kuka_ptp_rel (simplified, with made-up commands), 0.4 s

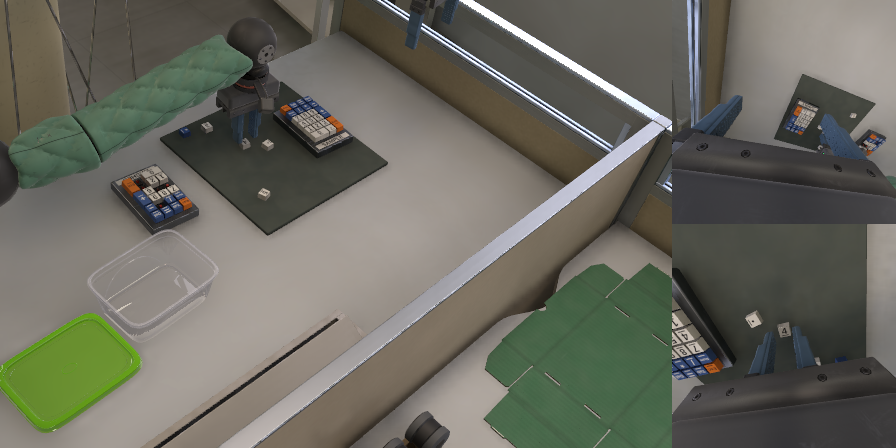R joints 53 27 -73 115 -121 102 94, 604 24 40, 0 0 -100, -24 -97 0, 24. L joints 85 47 -79 98 88 -98 50, 820 259 286, 0 0 -100, 0 -100 0, 110. Torso joints 662. Camera 1389 -928 1088, -35 61 -72, 78 61 13

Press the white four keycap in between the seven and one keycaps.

R: PTP_REL {A1 -0.38, A2 0.01, A3 -0.53, A4 -0.66, A5 -0.54, A6 -0.68, A7 -0.87}
R: GRIP(19.5)
